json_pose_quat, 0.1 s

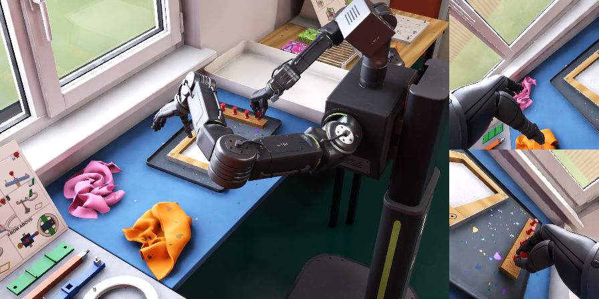R 485 -193 52, 0 0 -100, 100 1 0, 4, tips 12 28 105, 19 45 106, 3 45 105, -11 39 102, -23 40 92. L 518 263 256, 0 0 -100, -100 0 0, 81, tips 13 10 103, 18 -89 104, 3 -90 105, -11 -90 102, -24 -88 86. Base. Camera -282 1323 1193, 41 -68 -61, -86 -51 -1
{"right": {"position": [0.485, -0.193, 0.052], "rotation": [0.000, -0.704, -0.710, 0.000], "gripper": 0.004, "thumb": [0.012, 0.028, 0.105], "index": [0.019, 0.045, 0.106], "middle": [0.003, 0.045, 0.105], "ring": [-0.011, 0.039, 0.102], "little": [-0.023, 0.040, 0.092]}, "left": {"position": [0.518, 0.263, 0.256], "rotation": [0.000, -0.708, 0.706, 0.000], "gripper": 0.081, "thumb": [0.013, 0.010, 0.103], "index": [0.018, -0.089, 0.104], "middle": [0.003, -0.090, 0.105], "ring": [-0.011, -0.090, 0.102], "little": [-0.024, -0.088, 0.086]}, "base": [0.000, 0.000, 0.000]}

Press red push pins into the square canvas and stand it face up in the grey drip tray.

{"right": {"position": [0.484, -0.159, 0.069], "rotation": [0.000, -0.704, -0.710, 0.001], "gripper": 0.000, "thumb": [0.014, 0.035, 0.103], "index": [0.018, 0.040, 0.105], "ring": [-0.011, 0.038, 0.102]}}
